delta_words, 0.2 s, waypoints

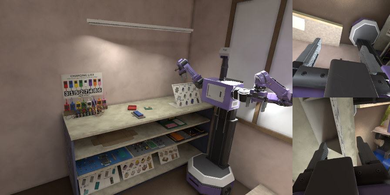R 511 435 2240, 27 86 -44, 45 -51 -73, 70. L 770 404 1131, 0 100 0, -52 0 86, 94. Base. Camera 753, 1 30 95, 100 -4 0

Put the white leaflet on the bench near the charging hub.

R away 1 tipaway 0 L right 1 up 1 away 1 tipaway 0 B500500500
